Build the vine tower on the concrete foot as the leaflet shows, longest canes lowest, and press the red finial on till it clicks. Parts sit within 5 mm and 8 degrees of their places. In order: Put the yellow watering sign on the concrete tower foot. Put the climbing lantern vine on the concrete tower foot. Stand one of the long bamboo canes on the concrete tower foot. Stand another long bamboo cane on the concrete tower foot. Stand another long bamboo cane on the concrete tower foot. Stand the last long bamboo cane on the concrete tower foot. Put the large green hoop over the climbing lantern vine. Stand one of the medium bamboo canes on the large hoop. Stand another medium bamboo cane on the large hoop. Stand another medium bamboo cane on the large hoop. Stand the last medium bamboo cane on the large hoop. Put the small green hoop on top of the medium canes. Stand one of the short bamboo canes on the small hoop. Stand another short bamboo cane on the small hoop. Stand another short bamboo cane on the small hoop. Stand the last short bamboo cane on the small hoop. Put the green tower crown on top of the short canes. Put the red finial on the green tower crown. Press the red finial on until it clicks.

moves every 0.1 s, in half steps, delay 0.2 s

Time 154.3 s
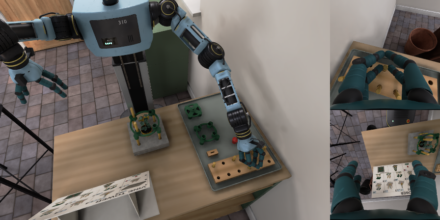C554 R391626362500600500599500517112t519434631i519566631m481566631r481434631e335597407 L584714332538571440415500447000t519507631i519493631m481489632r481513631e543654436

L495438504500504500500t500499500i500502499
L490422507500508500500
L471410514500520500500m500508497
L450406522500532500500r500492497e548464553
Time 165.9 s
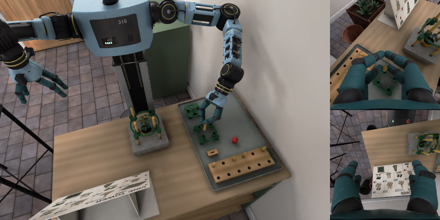C554 R391626362500600500599500517112t519434631i519566631m481566631r481434631e335597407 L529685370452571449427501569000t519506631i519493630m481488631r481512631e563632474

L372470547501540502500
L374470546501536502500e497514476
L371470545501534502500
L373468544498532501500
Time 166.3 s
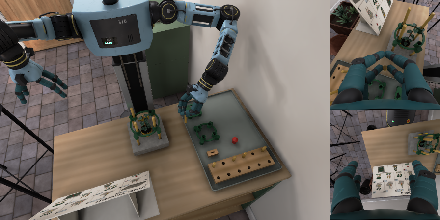C554 R391626362500600500599500517112t519434631i519566631m481566631r481434631e335597407 L507680378441571462446500584000t519506631i519493630m481488631r481512631e563633473

L371470545498530501500
L372474547501526502500
L378480545501524502500
L402492536
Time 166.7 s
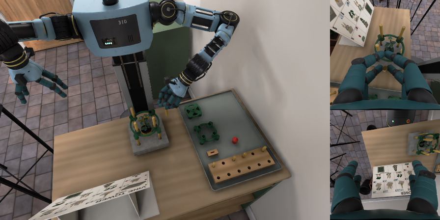C554 R391626362500600500599500517112t519434631i519566631m481566631r481434631e335597407 L486675386435571473462501592000t519506631i519493630m481488631r481512631e562637467

L432506525501510502500
L465510514
L486506508
hold
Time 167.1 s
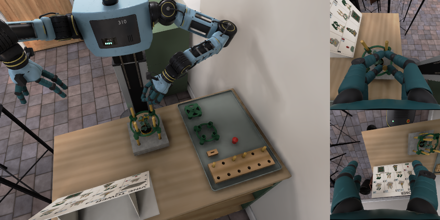C554 R391626362500600500599500517112t519434631i519566631m481566631r481434631e335597407 L469675391433571479470500596000t519506631i519493630m481488631r481512631e559643459

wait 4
L501500502
hold
L503500503
hold
L501500502t500499499i500503499
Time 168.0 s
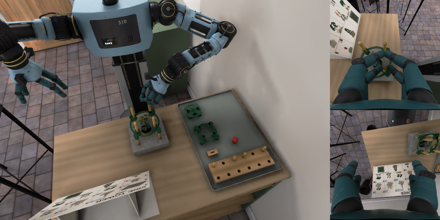C554 R391626362500600500599500517112t519434631i519566631m481566631r481434631e335597407 L469675392432571480471499596000t519506631i519493630m481488631r481512631e558644459

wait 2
Lt500498499i500504499
L499502502
L498508501499500498500
L498518501
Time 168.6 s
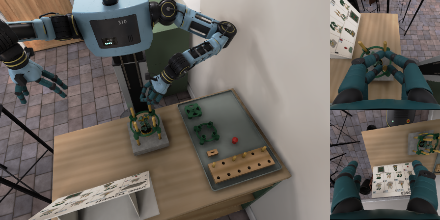C554 R391626362500600500599500517112t519434631i519566631m481566631r481434631e335597407 L469675392432571480471499596000t519506630i519493630m481488631r481512631e558644459

L500524500501500498500
L501528502
L501530502
L499524502
